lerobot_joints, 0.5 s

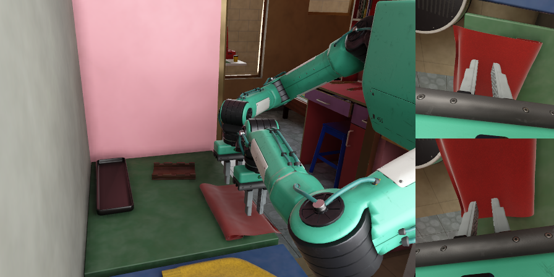R joints 30 54 -51 122 56 -93 137, 435 -270 810, 0 1 -100, 99 13 0, 22. L joints 60 5 -90 99 59 -93 12, 411 -108 808, 0 1 -100, 99 14 0, 22. Torso joints 655. Base. Camera 643 596 1287, -14 -92 -37, -99 14 2
{"right_j1.pos": 29.7, "right_j2.pos": 54.0, "right_j3.pos": -51.0, "right_j4.pos": 121.7, "right_j5.pos": 56.2, "right_j6.pos": -93.2, "right_j7.pos": 137.0, "right_grip.pos": 20, "left_j1.pos": 59.5, "left_j2.pos": 4.6, "left_j3.pos": -89.9, "left_j4.pos": 99.3, "left_j5.pos": 59.3, "left_j6.pos": -92.9, "left_j7.pos": 11.7, "left_grip.pos": 20, "t1.pos": 654.9, "forward.pos": 0.0, "left.pos": 0.0, "turn_left.pos": 0.0}

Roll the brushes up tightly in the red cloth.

{"right_j1.pos": 32.7, "right_j2.pos": 49.3, "right_j3.pos": -51.5, "right_j4.pos": 115.8, "right_j5.pos": 55.5, "right_j6.pos": -94.5, "right_j7.pos": 134.7, "right_grip.pos": 20, "left_j1.pos": 60.5, "left_j2.pos": 4.3, "left_j3.pos": -88.8, "left_j4.pos": 93.5, "left_j5.pos": 60.1, "left_j6.pos": -91.1, "left_j7.pos": 6.5, "left_grip.pos": 20, "t1.pos": 654.9, "forward.pos": 0.0, "left.pos": 0.1, "turn_left.pos": 0.0}
